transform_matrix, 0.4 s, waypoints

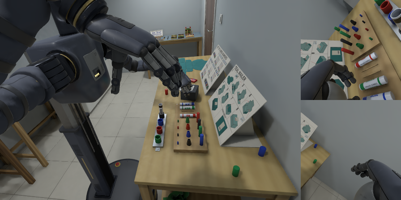R 410 -380 519, 0 0 -100, 100 0 0, 96, tips 15 -12 123, 21 106 124, 4 106 125, -13 107 122, -28 104 102. L 522 277 123, 27 15 -95, -29 95 6, 27, tips 15 -26 124, 24 -67 125, 6 -68 126, -10 -40 67, -21 -39 60. Base. Camera 475 -653 657, -17 84 -52, 98 12 -13
right matrix: 0.000 1.000 0.000 0.410 1.000 0.000 0.000 -0.380 0.000 0.000 -1.000 0.519; gripper: 0.096; thumb: 0.015 -0.012 0.123; index: 0.021 0.106 0.124; middle: 0.004 0.106 0.125; ring: -0.013 0.107 0.122; little: -0.028 0.104 0.102
left matrix: -0.918 -0.290 0.272 0.522 -0.258 0.955 0.147 0.277 -0.302 0.065 -0.951 0.123; gripper: 0.027; thumb: 0.015 -0.026 0.124; index: 0.024 -0.067 0.125; middle: 0.006 -0.068 0.126; ring: -0.010 -0.040 0.067; little: -0.021 -0.039 0.060
base: 0.000 0.000 0.000

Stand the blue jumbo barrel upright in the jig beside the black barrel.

left matrix: -1.000 0.027 -0.002 0.559 0.027 0.990 -0.141 0.301 -0.002 -0.141 -0.990 0.060; index: 0.024 -0.068 0.125; middle: 0.006 -0.068 0.125; ring: -0.010 -0.040 0.066
